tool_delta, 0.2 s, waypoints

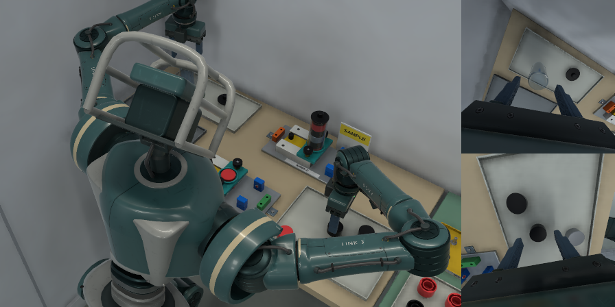R 282 1131 857, 0 100 -1, -50 -1 -86, 63. L -124 1039 1402, -1 100 1, 94 2 -35, 70. Base. Camera 1192, 1 72 69, 100 -1 0

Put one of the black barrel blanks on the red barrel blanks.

R499500511500500500493 L500500500 B500500500
